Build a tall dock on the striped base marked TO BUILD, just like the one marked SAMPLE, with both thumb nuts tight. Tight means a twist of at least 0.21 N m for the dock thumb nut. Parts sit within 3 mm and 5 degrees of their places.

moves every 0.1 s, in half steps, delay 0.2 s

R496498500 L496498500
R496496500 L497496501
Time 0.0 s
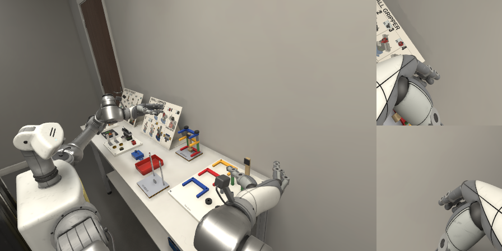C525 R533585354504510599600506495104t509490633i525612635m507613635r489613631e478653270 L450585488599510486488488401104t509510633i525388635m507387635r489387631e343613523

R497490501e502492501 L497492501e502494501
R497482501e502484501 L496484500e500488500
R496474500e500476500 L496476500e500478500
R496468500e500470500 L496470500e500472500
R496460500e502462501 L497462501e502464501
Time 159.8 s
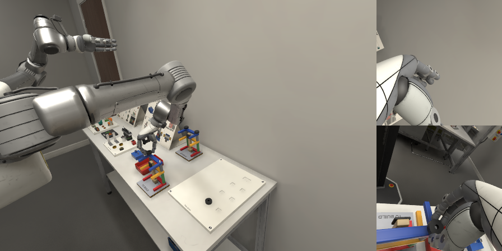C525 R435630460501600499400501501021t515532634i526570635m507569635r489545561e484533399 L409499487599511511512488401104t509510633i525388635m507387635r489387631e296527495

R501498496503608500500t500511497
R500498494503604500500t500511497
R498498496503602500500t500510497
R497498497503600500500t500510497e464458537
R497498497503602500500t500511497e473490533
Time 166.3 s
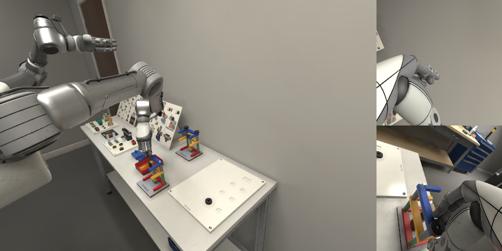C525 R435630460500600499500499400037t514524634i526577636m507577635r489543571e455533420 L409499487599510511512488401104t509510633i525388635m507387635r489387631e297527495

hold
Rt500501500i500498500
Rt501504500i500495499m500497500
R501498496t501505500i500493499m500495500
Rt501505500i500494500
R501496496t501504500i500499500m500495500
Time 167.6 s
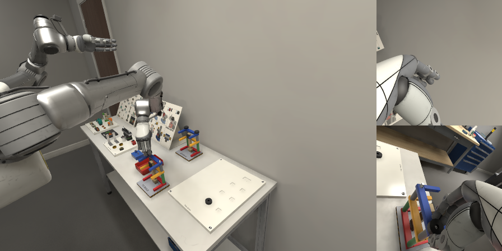C525 R435630460500600499500499400024t515531634i526572636m507570636r489543571e455533420 L409499487599510511512488401104t509510633i525388635m506387635r489387631e297527495

R500498497501570501500t500507498r500500497
R501498496500600500500t500506499r500500497
R503498494500610500500t500507498i499494499r500500497
R501498496501612501500t500509498m500496499r500501497
R501498496501610501500t500511497i499494498r500501497
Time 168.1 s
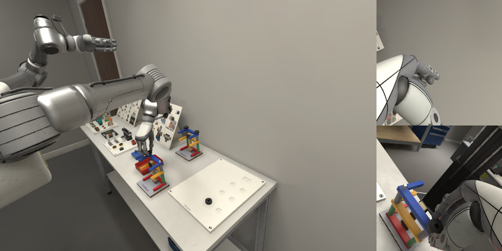C525 R435630460501600499449500414022t516532634i525571636m506569635r489543566e463536416 L409499487599511511512488401104t509510633i525388635m507387635r489387631e297527495

R500498494501610501500t500511497r500501497e578492431
R500498494501612501500t500511497r500501498
R500498494501612501500t500511497
R500498494503610503500t500511497r500502499
R500498494503610503500t500511497
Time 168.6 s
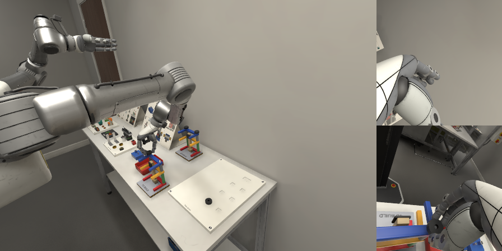C525 R435630460501600499400501498021t515532634i525570635m506568635r489545561e483534399 L409499487599511511512488401104t509510633i525388635m506387635r489387631e297527495

R500498494501610501500t500512497
R498498496503606500500t500511497
R497500497503600500500t500511497
R496498496503598500500t499511497
R496498499501600499500t500511497i500496499e465478539
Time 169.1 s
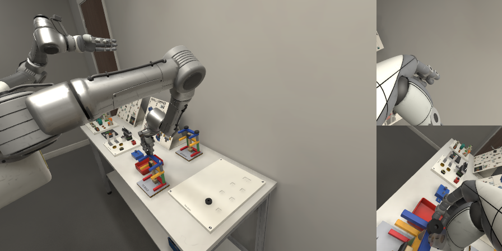C525 R436630460500600499443500582021t515532634i525570635m506568635r489546561e491522389 L409499487599511511512488401104t509510633i525388635m506387635r489387631e297527495

R496498499501604499500t499512497e480526528
R497500495500608497500t500512497m501499500e485544529
R495500493498610496500t500513497
R493500496498610496500t500514496e441530565
R492500500498610496500t499513497m500498499e435530566
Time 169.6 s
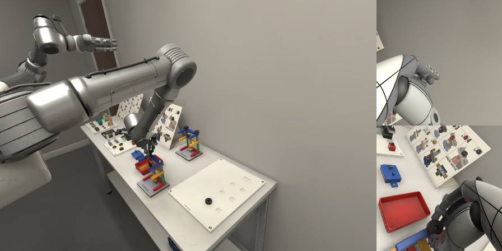C525 R436630459498600500534501594021t515531634i526569635m507568635r489546561e485521396 L409499486599511511512488401104t509510633i525388635m507387635r489387631e297527495

R493498502498610496500t499512497e435532560
R495498503500610497500t499511497
R497500503500610497500t499512497e444536544
R497498503498582496500t499512497
R497498503497538497500t499512497
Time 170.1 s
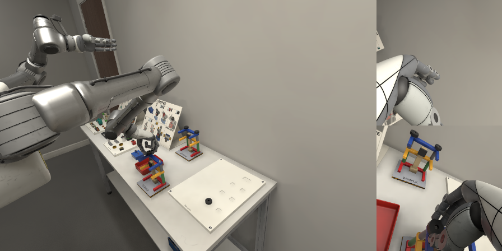C525 R435630459499600501598501522021t515532634i526570635m507568635r489546561e471529410 L409499487599511511512488401104t509510633i525388635m507387635r489387631e297527495

R499498501499510499500t499512497
Rt499511497i499495499m500496499
R500498503t499511497
R500498497500500500500t499511497
Rt499511497
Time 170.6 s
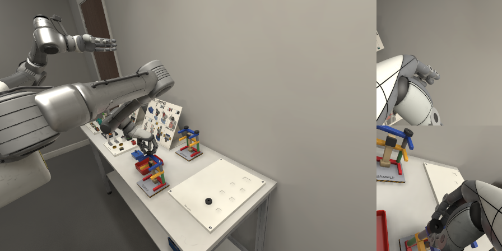C525 R435630459500600499600500494021t516532634i526570635m507569635r489546561e466532414 L409499487599511511512488401104t509510633i525388635m507387635r489387631e297527495

Rt499511497
Rt499511497
Rt499511497
R500498497t499511497
Rt499511497
Rt499511497
Rt499511497
Rt499507498i499497499m500498499
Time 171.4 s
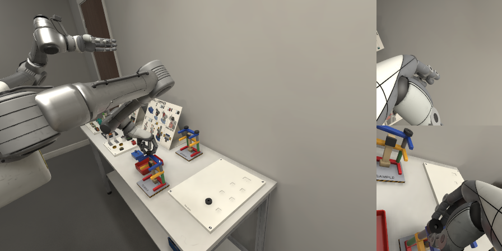C525 R435630459500600499600500494021t516532634i526571635m507569635r489546561e466532414 L409499487599511511512488401104t509510633i525388635m507387635r489387631e297527495

R501500501500498500500t500502500i500499500m500499500
R502500504501492499500t500499500i500501500m500501500
R500498503503480500500
R500498500501460501500t500500499i500501500m500501500
R500498497500428500500t500499500i500502500m500501500e530476479
R500498494500402500500t499497500i500504500m500503500
R498498493501388501500t499494500i500506500m500507499r500498504e556468453
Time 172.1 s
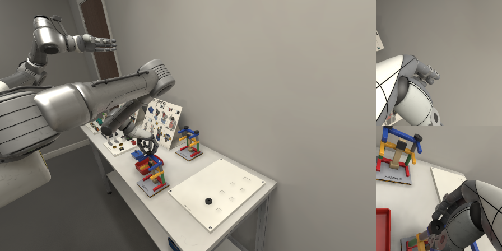C525 R435630460500600500600500510025t515530634i526572635m507571636r489546561e468531413 L409499487599510511512488401104t509510633i525388635m507387635r489387631e297527495

R501498493500386503500i500504500m500506499r500497507
R503498494500386503500i500501500m500503500r500497507e562476437
R504500496501386501500t500499500r500499506e558480436
R504500496500386503500r500500504
R504498496500386503500e549494439
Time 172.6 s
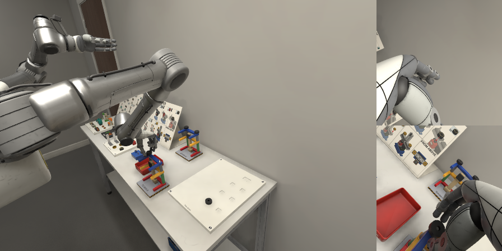C525 R434630460501600499548500588037t514524634i526577635m507578635r489543567e480523402 L409499487599510511512488401104t509510633i525388635m507387635r489387631e297527495

R504496496502386504500
R504498496499386504500
R503500497499386504500
R501498501499386504500
R500498500499386501500
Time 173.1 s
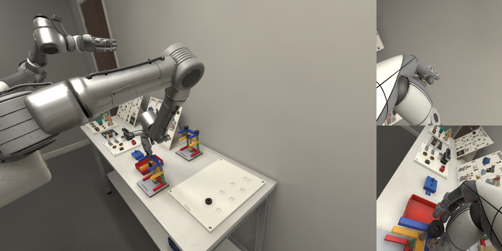C525 R435630459502600500449501586037t514524634i526577635m507578636r489543571e490521390 L409499487599511511512488401104t509510633i525388635m506387635r489387631e297527495

R499496501499388501500e463536550
R497496500499388501500
R497496500497386500500
R497496500497386500500
R497498500497386500500
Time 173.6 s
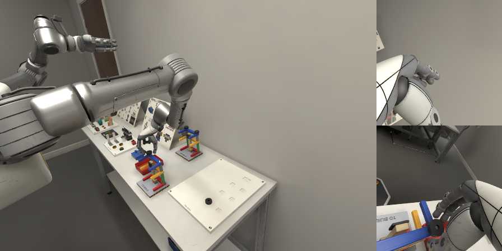C525 R435630460500600501400500499037t514524634i526577635m507578636r489543571e484529398 L409499487599511511512488401104t509510633i525388635m506387635r489387631e297528495

R497498500499388499500e405520573
R496498499497386497500
R496498499497386497500e418516550 Le501502501
R497498497499400499500e444524533
R500498497500442497500
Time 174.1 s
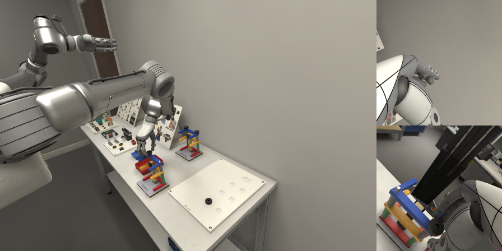C525 R435630460499600501450500413037t514524634i526577635m507578636r489543571e463533416 L409499487599511511512488401104t509510633i525388635m507387635r489387631e297527495

R500500497500480497500
hold
hold
R498498496t500502500i500498500m500497500
Rt501505500i500495500m500494500
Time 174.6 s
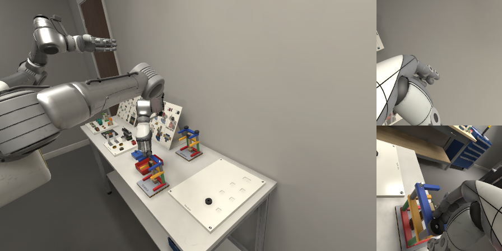C525 R435630460500600500495500400037t514524634i526577635m507578636r489543571e456534420 L409499487599511511512488401104t509510633i525388635m507387635r489387631e297527495

hold
Rt501504500i500495500m500494500
Rt501504500i500499500m500494500
Ri499500500m500497500
Rt501504500i500501500m500500499
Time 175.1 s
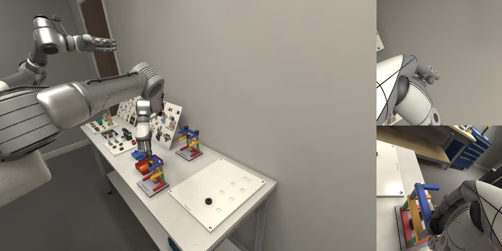C525 R435630460500600500495500400027t515529634i526572636m507571636r489543571e456534420 L409499487599510511512488401104t509510633i525388635m507387635r489387631e297527495

Rt500499500i500499500m500497499
Rt500503499i500497499m500495498
Rt500507498i499494499m500492498r500501497
R501498496500514500500t501511497i499494498m499492497r500500497
R500498497500554500500t501510498r500500497
R501496499500592500500t500509498r500500497
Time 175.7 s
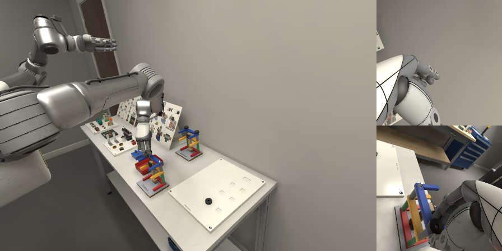C525 R435630460500600500495500400023t516532634i526571635m507570636r489544570e456534420 L409499487599510511512488401104t509510633i525388635m507387635r489387631e297527495

R503496497501608501500t500506499i500497500m500495499r500500497
R501496496501612501500t500506498r500500497
R500496494501612501500t500507498i499496499m500495498r500501497
R500498494501612501500t500509498i499495499m500494498r500501497e581492428
R498498496501612501500t500511497i499496499r500501497
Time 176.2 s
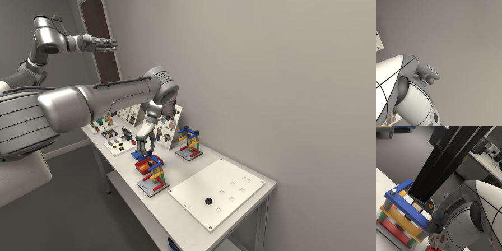C525 R435630460501600500427500432022t515532634i526571635m507568636r489544565e471537410 L409499487599511511512488401104t509510633i525388635m506387635r489387631e297527495

R501496496501612501500t501512497r500501498
R501496496503612503500t500511497m500496498
R500498494504610501500t500512497r500501499
R500498494503608500500t500512497
R498498496501604501500t500511497
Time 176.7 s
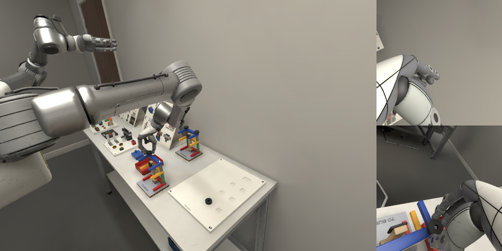C525 R435630460501600499404501527021t515531634i526570635m507567636r489546561e489532392 L409499487599511511512488401104t509510633i525388635m506387635r489387631e297527495

R497498497501598501500t500511497
R496498496503594500500t500511497
R496498496501596499500t500511497e457468545
R494498497501602499500t500511497e478510531
R496498496501606496500t500512497i500498499e490554523
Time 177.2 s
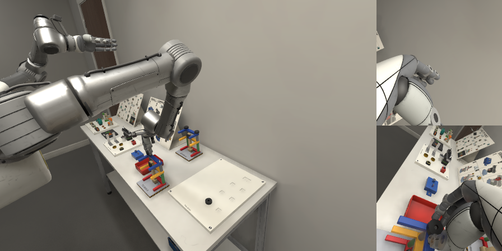C525 R435630460499600500464500593022t515531634i525569635m507567635r489546560e487517393 L409499487599511511512488401104t509510633i525388635m507387635r489387631e297527495

R495498493498608496500t500512497m500497499
R494498495498610496500t500513497
R491498498498612496500t500512497m500496499
R492498500498612496500t500512497e437536561
R493498502498610496500t500512497
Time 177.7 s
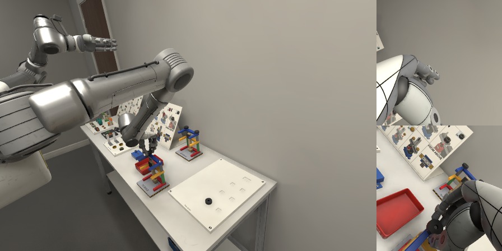C525 R435630459498600500557501582022t515531634i526570635m507568635r489546560e481525401 L409499487599511511512488401104t509510633i525388635m507387635r489387631e297527495

R497498503500610497500t500511497e443538548
R497498503500598497500t500511497
R497498503499558499500t500511497
Rt500511497m500495498
Rt500511497i499496499
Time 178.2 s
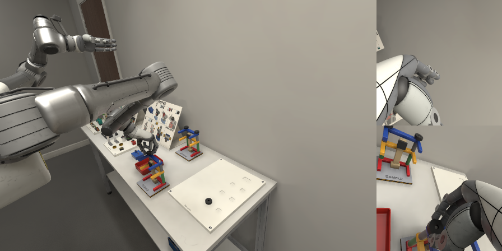C525 R435630459499600501600501498022t515531634i526570635m507568636r489546560e468535413 L409499487599511511512488401104t509510633i525388635m506387635r489387631e297528495

Rt500511497
R500498497500500500500t500511497
Rt500511497
Rt500511497
Rt500511497
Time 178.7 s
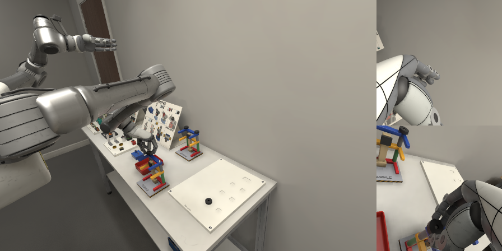C525 R435630459500600500599500489021t515532634i525570635m507568635r489546560e467536413 L409499487599510511512488401104t509510633i525388635m507387635r489387631e297528495

Rt500511497
R501498496500500500500t500511497
Rt500511497
Rt500511497
Rt500511497
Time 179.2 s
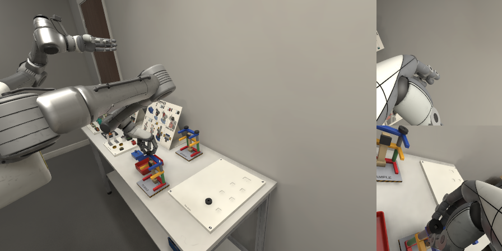C525 R435630459500600500599500488021t515532634i525570635m507568635r489546560e467536413 L409499487599511511512488401104t509510633i525388635m507387635r489387631e297528495

R501498499t500507498i500498500m500497499
R500498503500496500500t500502500i500499500m500499500
R500498503501490499500t500499500i500501500m500501500
R499498501501480499500
R497498500501462501500i500501500m500501500
R499498499501432501500t500499500i500502500m500501500e529478480
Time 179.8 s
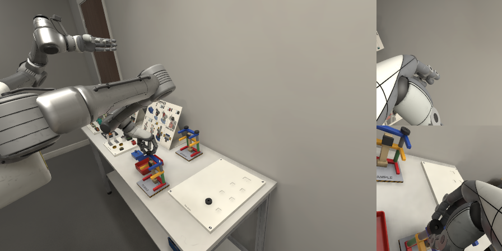C525 R435630459500600499600500492024t515530634i526571635m507569636r489546560e467535413 L409499487599510511512488401104t509510633i525388635m507387635r489387631e297527495

R500498497501406501500t499497500i500504500m500503500
R500498494501396501500t499495500i500506500m500508499r500499504e546466461
R501498493501394501500i500504500m500508499r500497507
R503498494501394501500m500504499r500497507e555472445
R504498496501394501500r500499506
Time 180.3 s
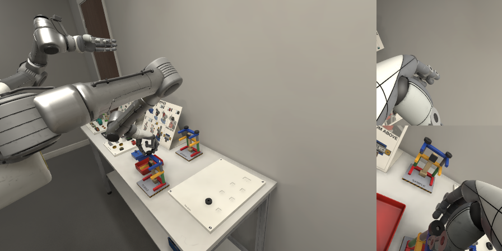C525 R434630460500600500584500554031t515527634i526575635m507574636r489546561e474529408 L409499487599511511512488401104t509510633i525388635m507387635r489387631e297528495

R503498497500392503500t500499500m500498500r500500504e555482436
R503500497500392503500
R503498497500394503500e534492453
R503498497500394503500r500500501
R504498498499394504500
